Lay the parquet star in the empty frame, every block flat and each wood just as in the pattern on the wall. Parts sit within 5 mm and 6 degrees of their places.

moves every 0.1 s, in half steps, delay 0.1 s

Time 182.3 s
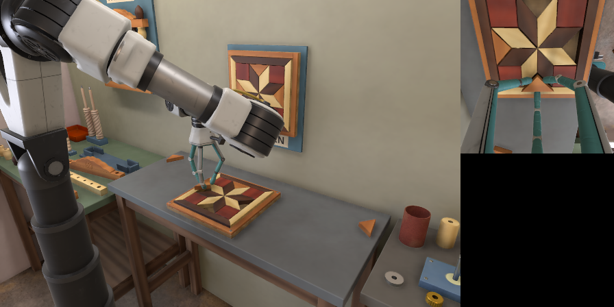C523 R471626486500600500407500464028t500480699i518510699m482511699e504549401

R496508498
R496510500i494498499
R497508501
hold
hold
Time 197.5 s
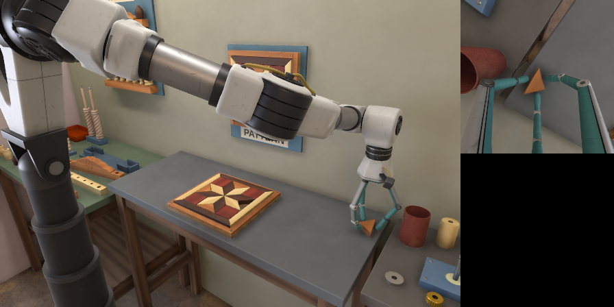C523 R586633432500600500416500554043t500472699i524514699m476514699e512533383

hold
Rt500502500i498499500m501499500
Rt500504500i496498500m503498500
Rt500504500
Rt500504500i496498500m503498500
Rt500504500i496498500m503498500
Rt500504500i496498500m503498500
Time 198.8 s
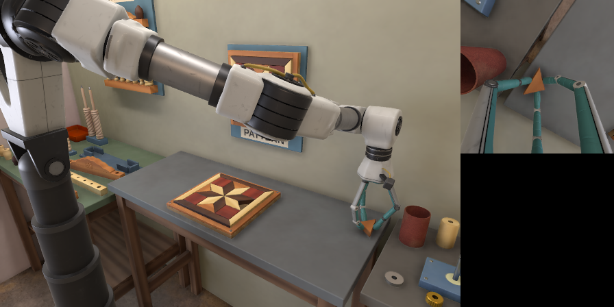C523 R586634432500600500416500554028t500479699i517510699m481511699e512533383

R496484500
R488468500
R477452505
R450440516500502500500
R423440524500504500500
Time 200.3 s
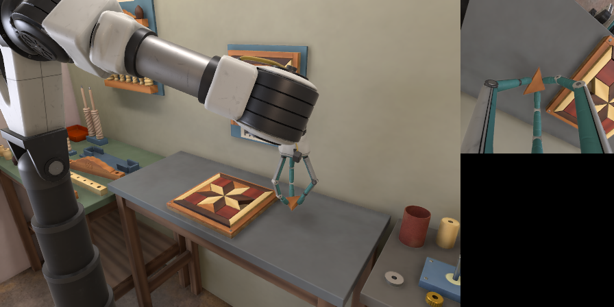C523 R534622450501600500419501559028t500479699i517510699m481511699e509528364

R351500548502504501500
R359506546500504500500
R379512538500504500500
R406514531499504502500
R439512519501504503500
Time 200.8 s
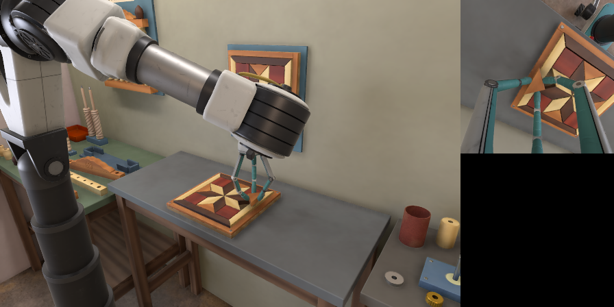C523 R507623459501600500421501561028t500479699i517510699m481511699e508535368

R465508510
hold
hold
Rt500505499m507495498
hold
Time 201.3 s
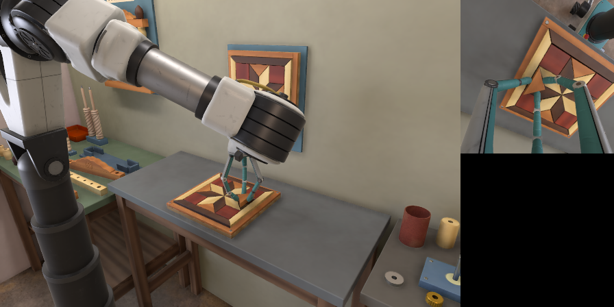C523 R501625461499600500422500563028t500479699i517510699m481511699e507538371

hold
hold
R498498499
hold
R500498500
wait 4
R496500498499502497500
R497502496
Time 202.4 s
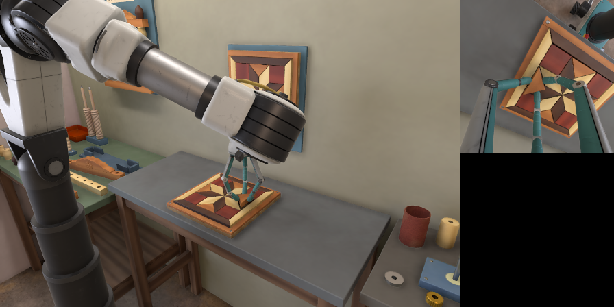C523 R502625461499600500422499563028t500479699i517510699m481510699e507538371

R497506496
R498506499
R498508499
R498510499
R498508499
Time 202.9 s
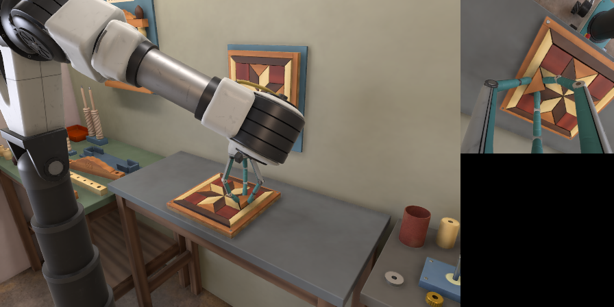C523 R502626461500600500423500563028t500479699i517510699m481510699e506539371

hold
hold
hold
R498502499t500504499i496497498m505496498
Rt500501500i499499500m502499500
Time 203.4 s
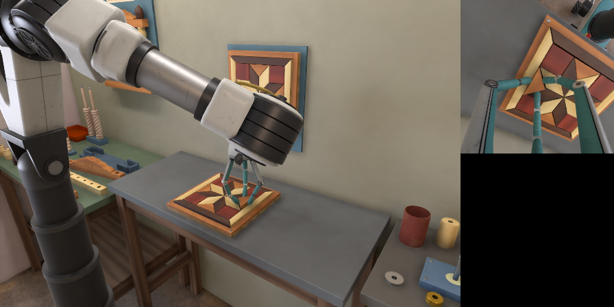C523 R502627461500600500422500563028t500479699i517510699m481511699e506539371

Rt500499500i501500500m499500500
Rt500498500i501500500m499500500
R498494499t500497500i501500500m498500500
R497484501t500497500i502501500m498501500
R495464502t500494500i506503500m495503500
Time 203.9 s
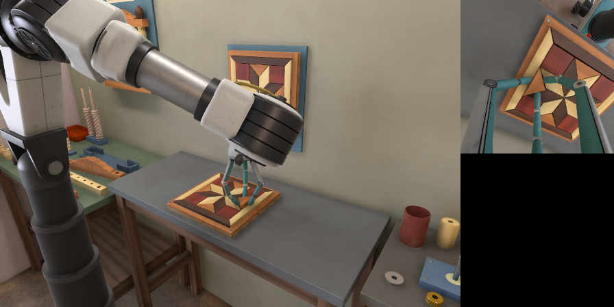C523 R502628461500600500423500563033t500477699i519511699m479512699e506540371

R494444503t500489500i511506500m491505500
R490428506t500485500i514508500m487508500
R488420509t500483500i515509500m485509500
R483416511t500483500i515509500m484509500
R483414514t500483500i516509500m484509500
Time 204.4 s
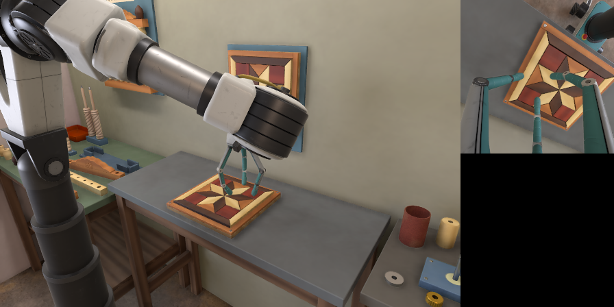C523 R501617462501600500423500563072t500457699i536521700m463521700e508536371

R482418513t500483500i516509500m485509500
R485426510t500483500i516509500m485509500
R489442508t500487500i512507500m489507500
R493460505m493504500
R495478502
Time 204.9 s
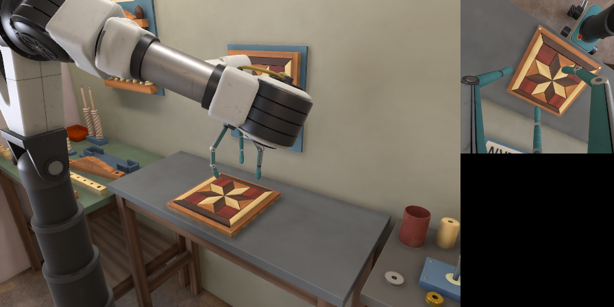C523 R499603464501600500422501563124t500431699i559534700m441535700e510533373

hold
hold
hold
hold
hold
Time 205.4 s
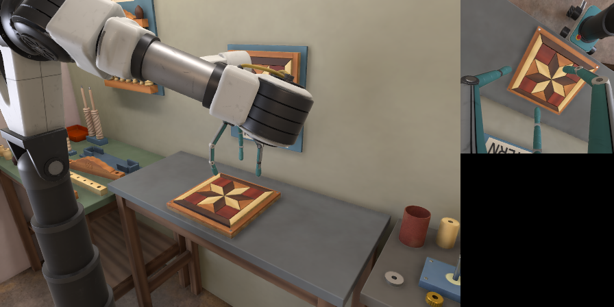C523 R498601464500600500423500563127t500430699i561535700m439535700e510532374

hold
hold
hold
hold
hold
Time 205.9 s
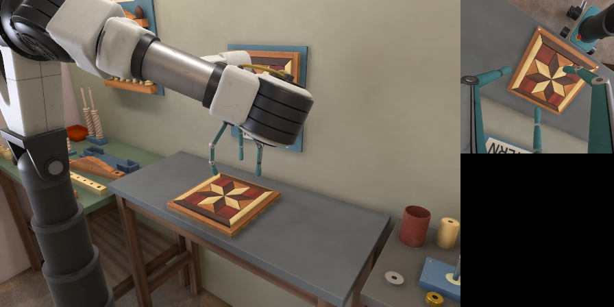C523 R498601464500600500423500563127t500430699i561535700m439535700e510532374

done
